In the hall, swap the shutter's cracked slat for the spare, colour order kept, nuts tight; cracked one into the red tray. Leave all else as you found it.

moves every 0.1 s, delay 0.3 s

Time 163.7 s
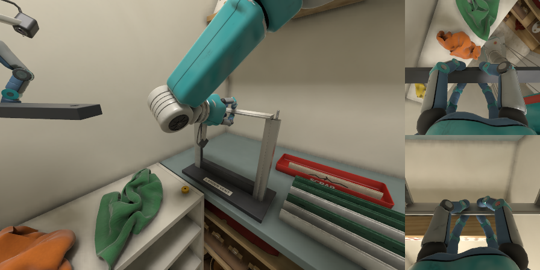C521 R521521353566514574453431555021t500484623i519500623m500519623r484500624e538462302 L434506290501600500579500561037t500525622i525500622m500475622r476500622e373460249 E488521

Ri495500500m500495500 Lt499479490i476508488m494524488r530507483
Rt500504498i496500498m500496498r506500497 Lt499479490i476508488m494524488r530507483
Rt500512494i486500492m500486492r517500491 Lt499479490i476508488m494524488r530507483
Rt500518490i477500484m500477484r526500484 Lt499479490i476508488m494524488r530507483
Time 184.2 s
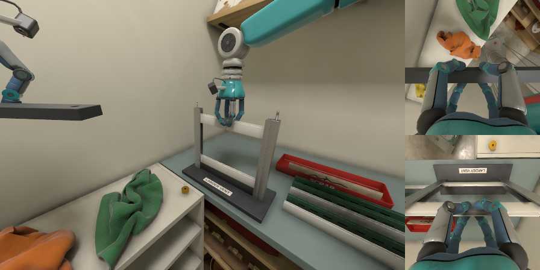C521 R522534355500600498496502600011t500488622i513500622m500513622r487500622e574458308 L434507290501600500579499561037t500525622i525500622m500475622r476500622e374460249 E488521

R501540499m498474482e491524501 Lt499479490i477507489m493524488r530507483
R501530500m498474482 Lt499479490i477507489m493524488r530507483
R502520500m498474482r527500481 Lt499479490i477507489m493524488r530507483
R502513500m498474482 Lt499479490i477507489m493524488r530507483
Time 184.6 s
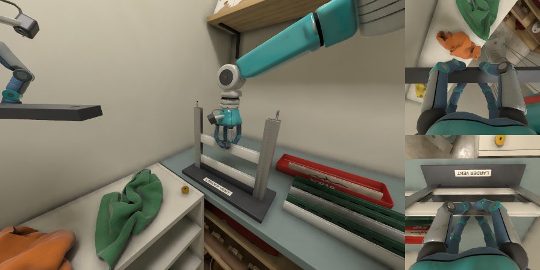C521 R522554355500600498495502600011t500488622i513500622m500513622r487500622e571470310 L434507290501600500579500561037t500525622i525500622m500475622r476500622e373460249 E488521

R501510500m498474482 Lt499479490i477507489m493524488r530507483
R501505500m498474482 Lt499479490i477507489m493524488r530507483
Rm498474482 Lt499479490i477507489m493524488r530507483
Rm498474482 Lt499479490i477507489m493524488r530507483
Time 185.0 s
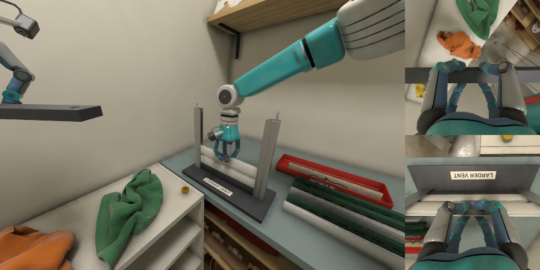C521 R522565355500600498495502600011t500488622i513500622m500513622r487500622e569477310 L434507290501600500579499561037t500525622i525500622m500475622r476500622e373460249 E488521

Rm498474482 Lt499479490i477507489m493524488r530507483
Rt500515491i478500487m498478486r523500485 Lt499479490i477507489m493524488r530507483
Rt500507497i490500495m499490495r511500495 Lt499479490i477507489m493524488r530507483
R502498500500501500500t500499500i501500500m500501500r499500500 Lt499479490i477507489m493524488r530507483
Rt500498500i502500500m500502500r498500500 Lt499479490i477507489m493524488r530507483
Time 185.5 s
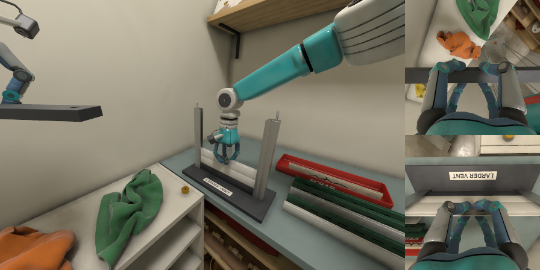C521 R522567355500600498495502600011t500488622i513500622m500513622r487500622e568478310 L434507290501600500579499561037t500525622i525500622m500475622r476500622e373460249 E488521

R501498499500500500500t500497500i503500500m500503500r497500500 Lt499479490i477507489m493524488r530507483
Rt500497500i503500500m500504500r496500500 Lt499479490i477507489m493524488r530507483
R501497499t500495500i505500500m500506500r494500500 Lt499479490i477507489m493524488r530507483
R501490499t500494499i506500500 Lt499479490i477507489m493524488r530507483
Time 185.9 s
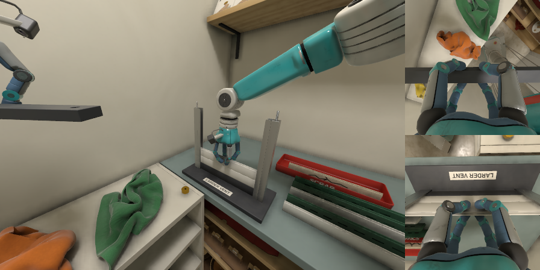C521 R522566355500600498496502600015t500486623i515500623m500515623r485500623e568478310 L434507290501600500579499561037t500525622i525500622m500475622r476500622e373460249 E488521

R500481499t500495499i506500500 Lt499480490i477507489m493524488r530507483
R502468497t500498500i502500500 Lt499480490i477507489m493524488r530507483
R504456494m500501501e513467499 Lt499479490i477507489m493524488r530507483
R506448493 Lt499479490i477507489m493524488r530507483
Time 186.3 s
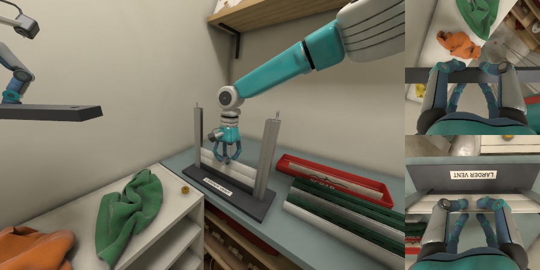C521 R522564355500600498496502600026t500480623i520500623m500520622r480500623e569477310 L434507290501600500579500561037t500525622i525500622m500475622r476500622e373460249 E488521

R507446492i499500501 Lt499479490i477507489m493524488r530507483
R508444491 Lt499480490i477507489m493524488r530507483
R508445491e515466491 Lt499480490i477507489m493524488r530507483
R509446491e514467489 Lt499479490i477507489m493524488r530507483
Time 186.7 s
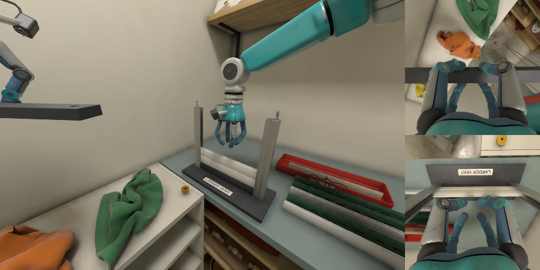C521 R524545353500600499496501600029t500479623i521500623m500521623r479500623e574464309 L434506290501600500579500561037t500525622i525500622m500475622r476500622e373460249 E488521

R510449489 Lt499479490i477507489m493524488r530507483
R516459484 Lt499479490i477507489m493524488r530507483
R523468479500499500500 Lt499480490i477507489m493524488r530507483
R531480473 Lt499480490i477507489m493524488r530507483
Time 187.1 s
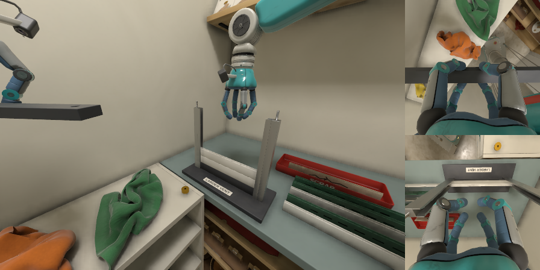C521 R529519349500600499496501600029t500479623i521500624m500521623r479500623e584447304 L434507290501600500579500561037t500525622i525500622m500475622r476500622e374460249 E488521

R537489468501500500500e542486478 Lt499479490i477507489m493524488r530507483
R539496466e543489475 Lt499479490i477507489m493524488r530507483
R540499465 Lt499479490i477507489m493524488r530507483
R538506468500499500500 Lt499480490i477507489m493524488r530507483
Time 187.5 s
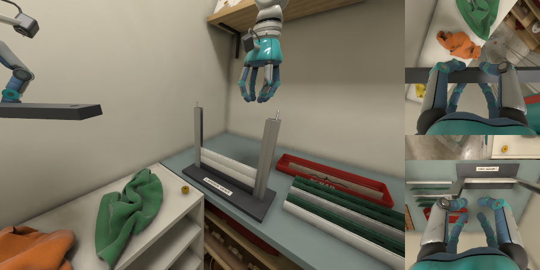C521 R539510340500600499495501600029t500479623i521500624m500521623r479500623e595441299 L434507290501600500579500561037t500525622i525500622m500475622r476500622e373460249 E488521

R535514472 Lt499480490i477507489m493524488r530507483
R532523477 Lt499479490i477507489m493524488r530507483
R528531482 Lt499479490i477507489m493524488r530507483
R525539486e516514492 Lt499480490i477507489m493524488r530507483
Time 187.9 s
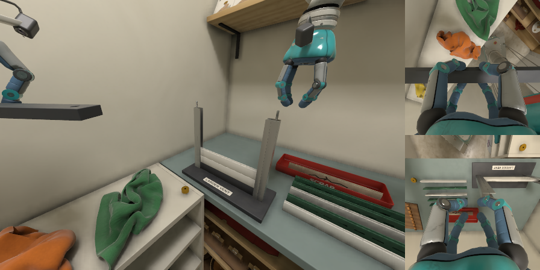C521 R556512326500600500495500600029t500479623i521500624m500521623r479500623e614438288 L434507290501600500579500561037t500525622i525500622m500475622r476500622e373460249 E488521

R523545489e511514496 Lt499480490i477507489m493524488r530507483
R522548490 Lt499480490i477507489m493524488r530507483
R521548489 Lt499479490i477507489m493524488r530507483
R520547487 Lt499479490i477507489m493524488r530507483
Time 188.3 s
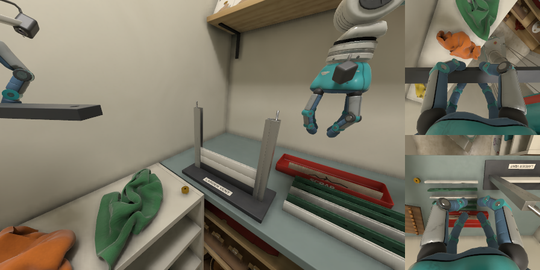C521 R568527319500600500495500600029t500479623i521500624m500521623r479500623e624444281 L434507290501600500579500561037t500525622i525500622m500475622r476500622e373460249 E488521

R520546485 Lt499480490i477507489m493524488r530507483
R520546482501501500500e504517502 Lt499480490i477507489m493524488r530507483
R520546480 Lt499480490i477507489m493524488r530507483
R517544481 Lt499479490i477507489m493524488r530507483
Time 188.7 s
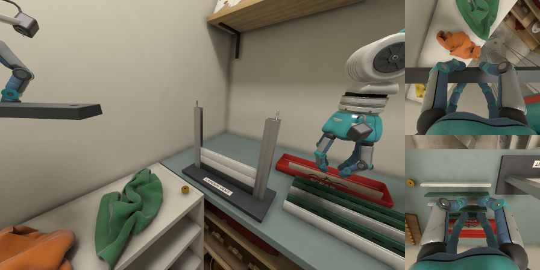C521 R579551313499600499494501600029t500479623i521500624m500521623r479500623e629454281 L434506290501600500579500561037t500525622i525500622m500475622r476500622e373460249 E488521

R515543484 Lt499479490i477507489m493524488r530507483
R510534489500500499500e502523504 Lt499480490i477507489m492524488r530507483
R505524495e500520504 Lt499480490i477507489m492524488r530507483
R501512498 Lt499480490i477507489m492524488r530507483
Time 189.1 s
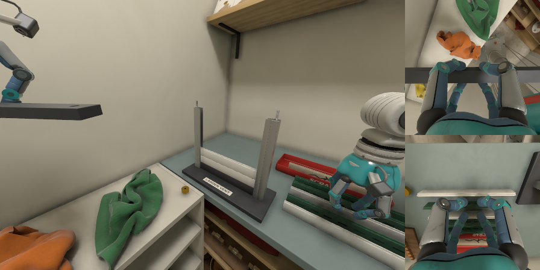C521 R585569306499600500495500600029t500479623i521500624m500521623r479500623e630460282 L434507290501600500579499561037t500525622i525500622m500475622r476500622e373460249 E488521

Lt499479490i477507489m492524488r530507483
R500499500 Lt499480490i477507489m492524488r530507483
Lt499480490i477507489m492524488r530507483
Lt499480490i477507489m492524488r530507483
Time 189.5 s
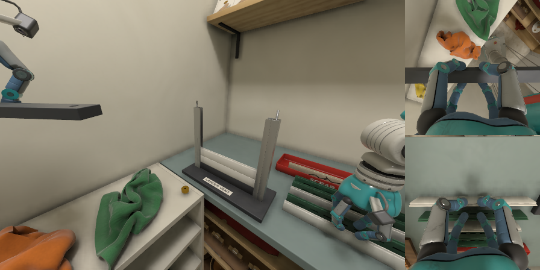C521 R587578303500600500495500600029t500479623i521500624m500521623r479500623e630468284 L434506290501600500579500561037t500525622i525500622m500475622r476500622e373460249 E488521

Lt499480490i477507489m492524488r530507483
Lt499480490i477507489m492524488r530507483
R501502499 Lt499480490i477507489m492524488r530507483
R502507500500499500500 Lt499480490i477507489m492524488r530507483
R501510500 Lt499480490i477507489m492524488r530507483
R500511500t500502501i497500500m500497500r502500501 Lt499480490i477507489m492524488r530507483
R500510499t500504501i494500500m500494500r504500501 Lt499480490i477507489m492524488r530507483
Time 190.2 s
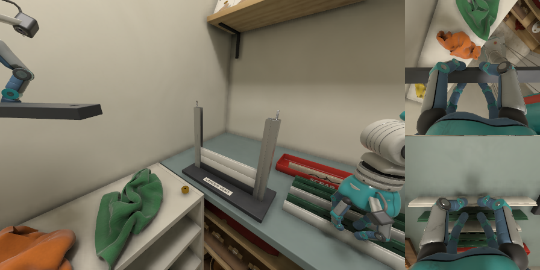C521 R587579304500600500495500600029t500479623i521500624m500521623r479500623e630468284 L434506290501600500579500561037t500525622i525500622m500475622r476500622e373460249 E488521

R501509499t500505500r504500500 Lt499480490i477507489m492524488r530507483
R501506499t500506500i494500500m500494500r506500500 Lt499480490i477507489m492524488r530507483
Rt500506500i494500500m500494500r506500500 Lt499480490i477507489m492524488r530507483
Rt500505500i494500500m500494500r506500500 Lt499480490i477507489m492524488r530507483
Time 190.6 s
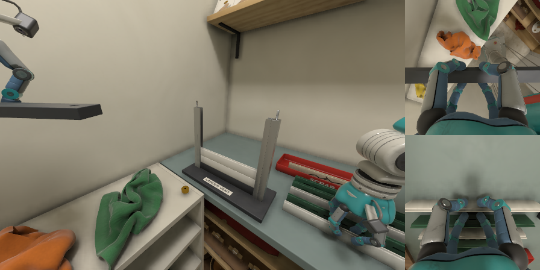C521 R588584304500600500494500600025t500480624i519500624m500519624r480500624e628472286 L434506290501600500579500561037t500525622i525500622m500475622r476500622e373460249 E488521

Rt500502499i497500499m500498499r502500499 Lt499480490i477507489m492524488r530507483
Rt500508495i488500493m500488493r511500494 Lt499480490i477507489m492524488r530507483
R500499500t500515491i478500486m500478486r521500487 Lt499480490i477507489m492524488r530506483
Rt500521487i471500479m500471479r529500480 Lt499480490i477507489m492524488r530506483
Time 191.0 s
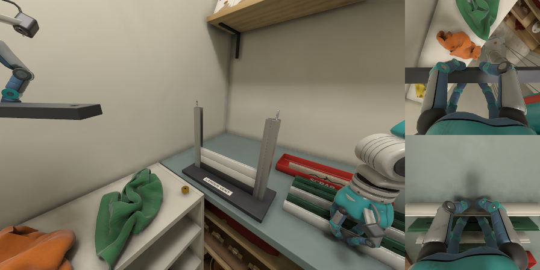C521 R588586304500600500494500600015t500486624i514500625m500515625r485500624e628473286 L434506290501600500579500561037t500525622i525500622m500475622r476500622e373460249 E488521

R500491499t500519488m500472480r527500481 Lt499480490i477507489m492524488r530506483
R500482499 Lt499480490i477507489m492524488r530506483
R500469499 Lt499480490i477507489m492524488r530506483
R500456499 Lt499480490i477507489m492524488r530506483
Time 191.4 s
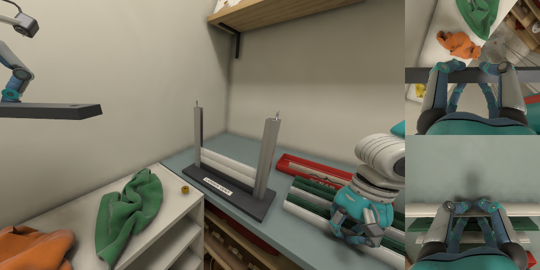C521 R588586304500600500494500600011t500488623i512500623m500513623r487500623e628473286 L434506290501600500579500561037t500525622i525500622m500475622r476500622e373460249 E488521

R499449498e511470480 Lt499480490i477507489m492524488r530506483
R497446498 Lt499480490i477507489m492524488r530506483
R496445499499500500500 Lt499480490i477507489m492524488r530506483
R497445499 Lt499480490i477507489m492524488r530506483
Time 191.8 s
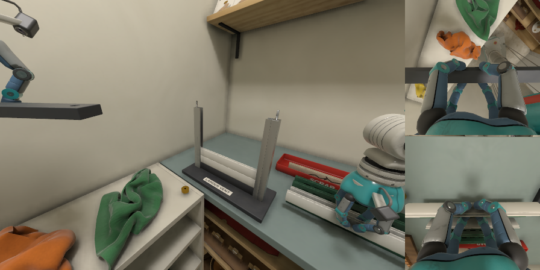C521 R588570304500600500494500600011t500488622i512500623m500513623r487500623e633462279 L434506290501600500579500561037t500525622i525500622m500475622r476500622e373460249 E488521

R497445498499500499500 Lt499480490i477507489m492524488r530506483
R497445498499500499500 Lt499480490i477507489m492524488r530506483
R496445499499500499500 Lt499480490i477507489m492524488r530506483
R496446499 Lt499480490i477507489m492524488r530506483
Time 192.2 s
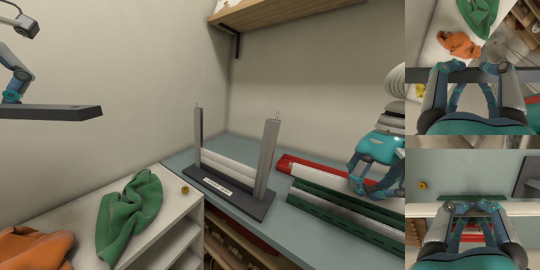C521 R586550304500600499494501600011t500488622i512500623m500513623r487500623e637454270 L434507290501600500579500561037t500525622i525500622m500475622r476500622e373460249 E488521

R495449501499500499500 Lt499480490i477507489m492524488r530506483
R492454504 Lt499480490i477507489m492524488r530506483
R486461509499500500500e489486510 Lt499480490i477507489m492524488r530506483
R480467514499500500500 Lt499480490i477507489m492524488r530506483
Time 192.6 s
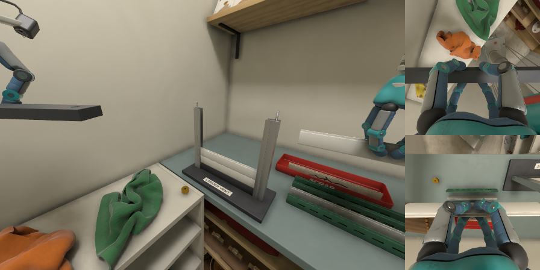C521 R585523304502600498494502600011t500488622i512500623m500513623r487500623e639448261 L434507290501600500579500561037t500525622i525500622m500475622r476500622e373460249 E488521

R474475520 Lt499480490i477507489m492524488r530506483
R469484525 Lt499480490i477507489m492524488r530506483
R465491530 Lt499480490i477507489m492524488r530506483
R461495533500500500500 Lt499480490i477507489m492524488r530506483
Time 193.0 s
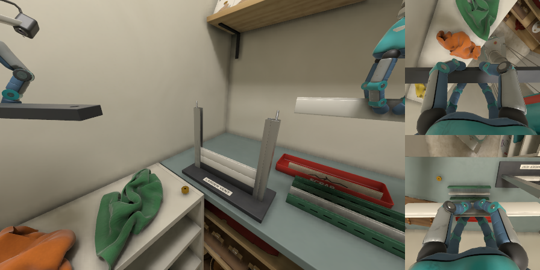C521 R579508308502600497495503600011t500488622i512500623m500513623r487500623e635444265 L434507290501600500579500561037t500525622i525500622m500475622r476500622e373460249 E488521

R459498534 Lt499480490i477507489m492524488r530506483
R458498534 Lt499480490i477507489m492524488r530506483
R459498534e456498530 Lt499480490i477507489m492524488r530506483
R459498533e454500527 Lt499480490i477507489m492524488r530506483
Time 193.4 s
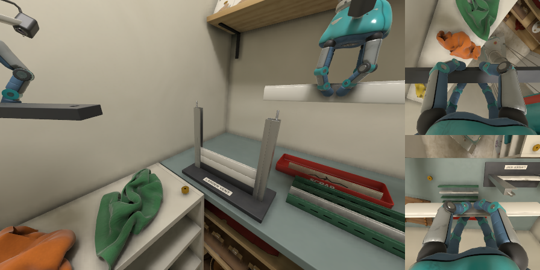C521 R564504320503600496495504600011t500488622i512500623m500513623r487500623e622439281 L434507290501600500579500561037t500525622i525500622m500475622r476500622e373460249 E488521

R459498534e453504525 Lt499480490i477507489m492524488r530506483
R460498534e452508523 Lt499480490i477507489m492524488r530506483
R461499533e451511520 Lt499480490i477507489m492524488r530506483
R463501530e452514516 Lt499480490i477507489m492524488r530506483
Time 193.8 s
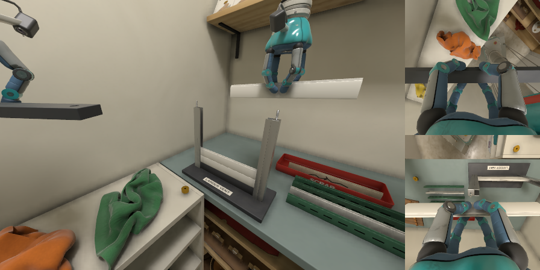C521 R543504338503600496495504600011t500488622i512500623m500513623r487500623e597439297 L434506290501600500579500561037t500525622i525500622m500475622r476500622e373460249 E488521

R472507523e462515512 Lt499480490i477507489m492524488r530506483
R483514514e476514508 Lt499480490i477507489m492524488r530506483
R493518507 Lt499480490i477507489m492524488r530506483
R498517502 Lt499480490i477507489m492524488r530506483
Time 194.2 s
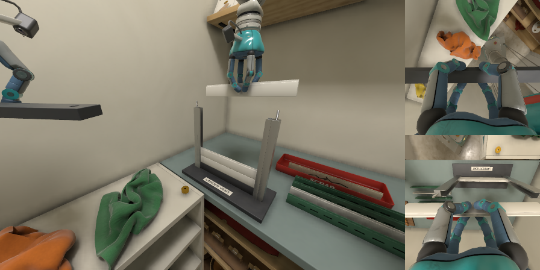C521 R527505350503600496495504600011t500488622i512500623m500513623r487500623e580443303 L434506290501600500579500561037t500525622i525500622m500475622r476500622e373460249 E488521

R500510500 Lt499480490i477507489m492524488r530506483
R501503499 Lt499480490i477507489m492524488r530506483
Lt499480490i477507489m492524488r530506483
Lt499480490i477507489m492524488r530506483
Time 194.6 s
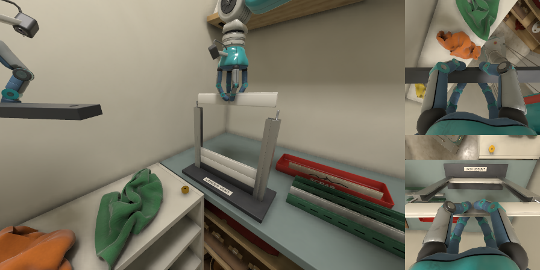C521 R522512354503600497495503600011t500488622i512500623m500513623r487500623e574448306 L434506290501600500579500561037t500525622i525500622m500475622r476500622e373460249 E488521

R500498499 Lt499480490i477507489m492524488r530506483
Lt499480490i477507489m492524488r530506483
Lt499480490i477507489m492524488r530506483
R500501499 Lt499480490i477507489m492524488r530506483
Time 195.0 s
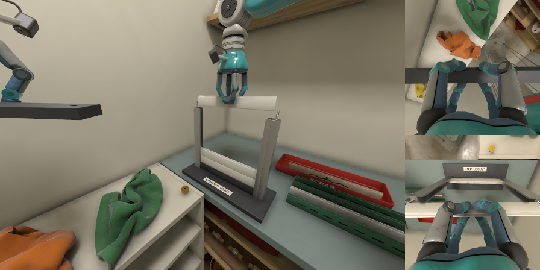C521 R522514355503600497495503600011t500488622i512500623m500513623r487500623e574449306 L434506290501600500579500561037t500525622i525500622m500475622r476500622e373460249 E488521

R500505500500501501500t500517489i472501480r526501482 Lt499480490i477507489m492524488r530506483
R500508500i472501480r526501482 Lt499480490i477507489m492524488r530506483
R499507501i472501480r526501482 Lt499480490i477507489m492524488r530506483
R499507500i472501480m501473481r526501482 Lt499480490i477507489m492524488r530506483
R500507499501500500500i472501480m501473481r526501482 Lt499480490i477507489m492524488r530506483
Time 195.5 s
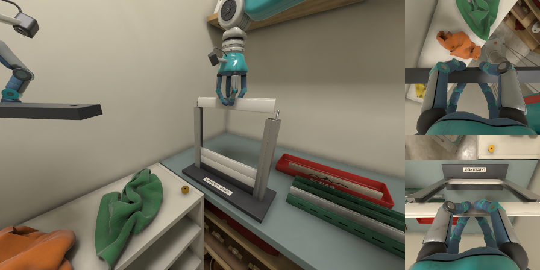C521 R522515355502600497495503600011t500488622i512500623m500513623r487500623e574450306 L434506290501600500579500561037t500525622i525500622m500475622r476500622e373460249 E488521

R501511498502500501500i472501480m501473481r526501482 Lt499480490i477507489m492524488r530506483
R502516498503500503500i472501480m501473481r526501482 Lt499480490i477507489m492524488r530506483
R502525499i472501480m501473481r526501482e506509502 Lt499480490i477507489m492524488r530506483
R500532499i472501480m501473481r526501482e499514503 Lt499480490i477507489m492524488r530506483
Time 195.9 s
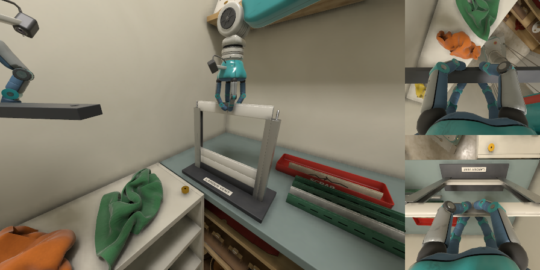C521 R522519355502600498495502600011t500488622i512500623m500513623r487500623e574452307 L434506290501600500579500561037t500525622i525500622m500475622r476500622e373460249 E488521

R500540499i472501480m501473481r526501482e496519504 Lt499480490i477507489m492524488r530506483
R500544500i472501480m501473481r526502482 Lt499480490i477507489m492524488r530506483
R500544500i472502480m501473481r526502482 Lt499480490i477507489m492524488r530506483
R501542499i472502480m501473481r526502482 Lt499480490i477507489m492524488r530506483
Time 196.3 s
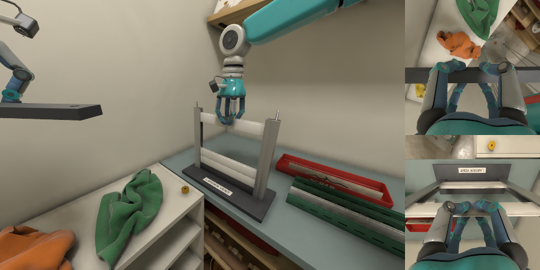C521 R522532355499600500495500600011t500488622i512500623m500513623r487500623e576456308 L434507290501600500579499561037t500525622i525500622m500475622r476500622e373460249 E488521

R500533499i472502480m501473481r526502482 Lt499480490i477507489m492524488r530506483
R500523500i472502480m501473481r526502482 Lt499480490i477507489m492524488r530506483
R501514499i472502480m501473481r526502482 Lt499480490i477507489m492524488r530506483
R501509499i472502479m501473481r526502481 Lt499480490i477507489m492524488r530506483
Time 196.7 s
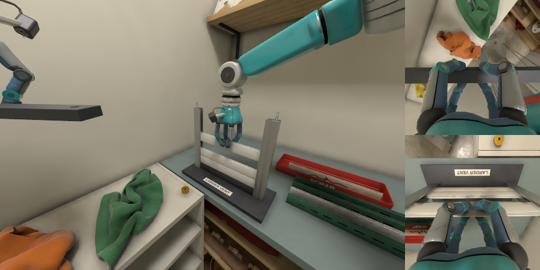C521 R522554355499600500495500600011t500488622i512500623m500513623r487500623e573470310 L434507290501600500579500561037t500525622i525500622m500475622r476500622e373460249 E488521

R501505500i472502480m501473481r526502482 Lt499480490i477507489m492524488r530506483
Ri472502480m501473481r526502482 Lt499480490i477507489m492524488r530506483
Ri472502480m501473481r526502482 Lt499480490i477507489m492524488r530506483
Ri472502480m501473481r526502482 Lt499480490i477507489m492524488r530506483
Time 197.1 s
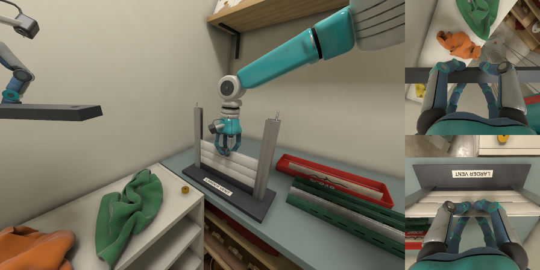C521 R522559355499600500495500600011t500488622i512500623m500513623r487500622e572473310 L434507290501600500579500561037t500525622i525500622m500475622r476500622e373460249 E488521

Rt500515491i475502483m501476484r523502485 Lt499480490i477507489m492524488r530506483
R501499499500501500500t500506497i489501495m500489495r510501495 Lt499480490i477507489m492524488r530506483
Rt500499500i501500500m500501500r499500500 Lt499480490i477507489m492524488r530506483
Rt500498500i502500500m500502500r498500500 Lt499480490i477507489m492524488r530506483
Rt500497500i503500500m500503500r497500500 Lt499480490i477507489m492524488r530506483
Rt500497500i503500500m500504500r496500500 Lt499480490i477507489m492524488r530506483
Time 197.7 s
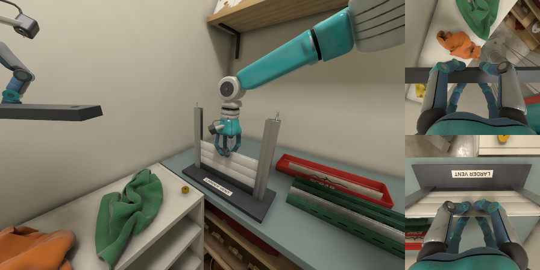C521 R522559355499600500495500600012t500487623i513500623m500513623r487500623e572474310 L434507290501600500579500561037t500525622i525500622m500475622r476500622e373460249 E488521

R500498499t500494500i507500500m500506500r494500500 Lt499480490i477507489m492524488r530506483
R500491499t500494500i507500499r494500500 Lt499480490i477507489m492524488r530506483
R500481499t500496500i505500499r497500500e501487500 Lt499480490i477507489m492524488r530506483e500500500
R502469497i502500500e506478499 Lt499480490i477507489m492524488r530506483
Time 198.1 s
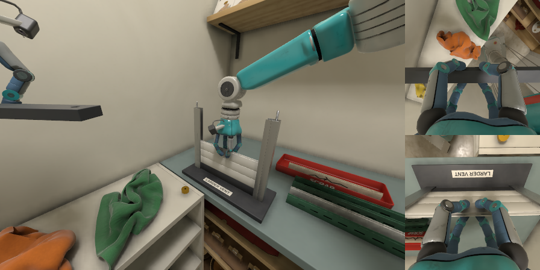C521 R522559355499600500496500600019t500484623i516500624m500517623r483500623e572474310 L434507290501600500579500561037t500525622i525500622m500475622r476500622e373460249 E488521

R505458495e512471497 Lt499480490i477507489m492524488r530506483
R507450492 Lt499480490i477507489m492524488r530506483
R508447491i499500500 Lt499480490i477507489m492524488r530506483
R508446491 Lt499480490i477507489m492524488r530506483
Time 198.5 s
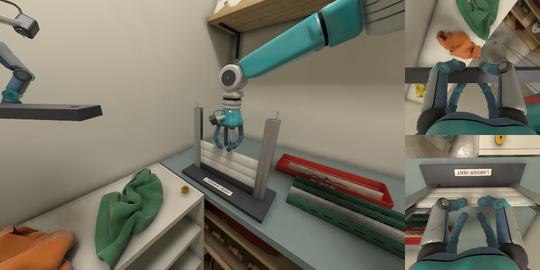C521 R523549354499600500496500600028t500479623i522500623m500521623r479500623e574468310 L434507290501600500579500561037t500525622i525500622m500475622r476500622e374460249 E488521

R509447490e515469490 Lt499480490i477507489m492524488r530506483
R512452488e517471488 Lt499480490i477507489m492524488r530506483
R517459485500499500500e522476487 Lt499480490i477507489m492524488r530506483
R524469480 Lt499480490i477507489m492524488r530506483
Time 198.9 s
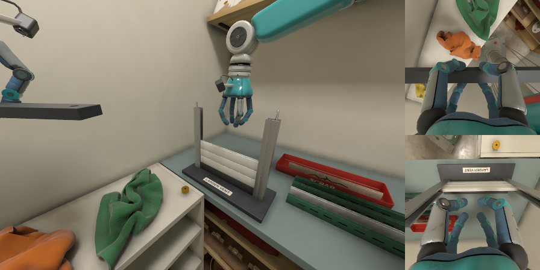C521 R527524350499600500496500600028t500479623i521500623m500521623r479500623e583451306 L434507290501600500579500561037t500525622i525500622m500475622r476500622e373460249 E488521

R531479476 Lt499480490i477507489m492524488r530506483
R537488472 Lt499480490i477507489m492524488r530506483
R541494469 Lt499480490i477507489m492524488r530506483
R542499468500499499500e542495474 Lt499480490i477507489m492524488r530506483
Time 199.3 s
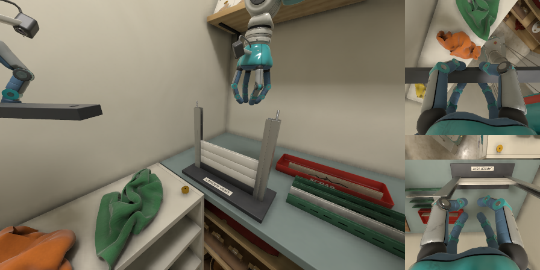C521 R537510343499600500495500600028t500479623i521500623m500521623r479500623e596442299 L434507290501600500579500561037t500525622i525500622m500475622r476500622e373460249 E488521

R541503469e539498473 Lt499480490i477507489m492524488r530506483
R538509472e535503475 Lt499480490i477507489m492524488r530506483
R536516476e531507477 Lt499480490i477507489m492524488r530506483
R532524480 Lt499480490i477507489m492524488r530506483
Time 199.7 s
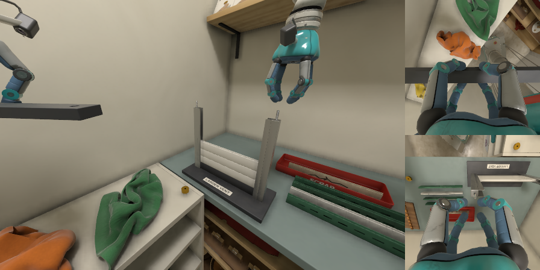C521 R553510331499600501494499600028t500479623i521500623m500521623r479500623e610440291 L434507290501600500579500561037t500525622i525500622m500475622r476500622e373460249 E488521

R528532484 Lt499480490i477507489m492524488r530506483
R525539488 Lt499480490i477507489m492524488r530506483
R523544490 Lt499480490i477507489m492524488r530506483
R522546491 Lt499480490i477507489m492524488r530506483
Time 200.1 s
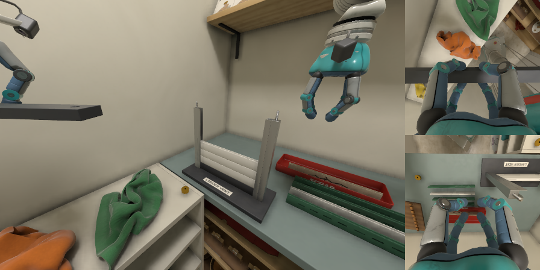C521 R568519322499600500494500600028t500479623i521500623m500521623r479500623e624443281 L434507290501600500579500561037t500525622i525500622m500475622r476500622e373460249 E488521

R522547491 Lt499480490i477507489m492524488r530506483
R522547491e504514501 Lt499480490i477507489m492524488r530506483
R522546491 Lt499480490i477507489m492524488r530506483
R522546491 Lt499480490i477507489m492524488r530506483
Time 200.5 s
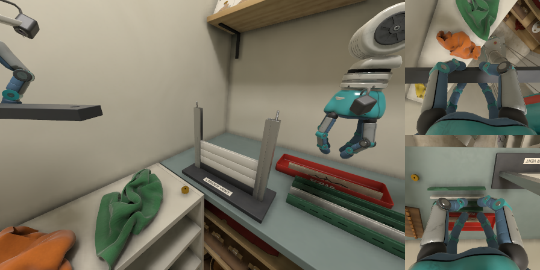C521 R578539317499600500494500600028t500479623i521500623m500521623r479500623e630450278 L434507290501600500579500561037t500525622i525500622m500475622r476500622e373460249 E488521

R523546491 Lt499480490i477507489m492524488r530506483
R520545493 Lt499480490i477507489m492524487r530506483
R516543494500500499500 Lt499480490i477507489m492524487r530506483
R510534496 Lt499480490i477507489m492524488r530506483
